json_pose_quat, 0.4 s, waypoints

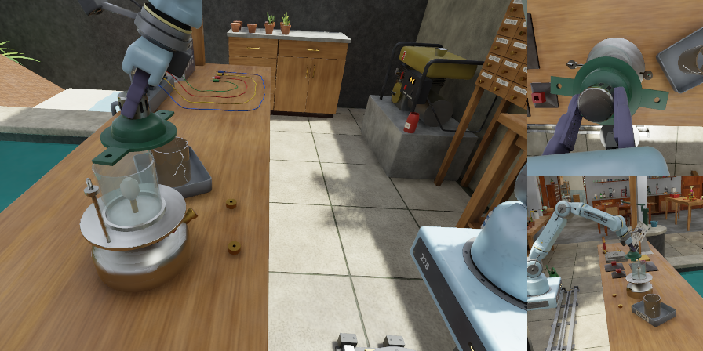R 689 -75 310, 48 7 -87, 15 -99 0, 36. Base. Camera 504 343 460, -1 -84 -55, -100 -2 5
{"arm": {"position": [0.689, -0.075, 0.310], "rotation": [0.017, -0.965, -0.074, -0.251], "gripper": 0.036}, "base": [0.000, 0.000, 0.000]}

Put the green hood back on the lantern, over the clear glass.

{"arm": {"position": [0.722, -0.073, 0.302], "rotation": [0.016, -0.964, -0.073, -0.254], "gripper": 0.026}}
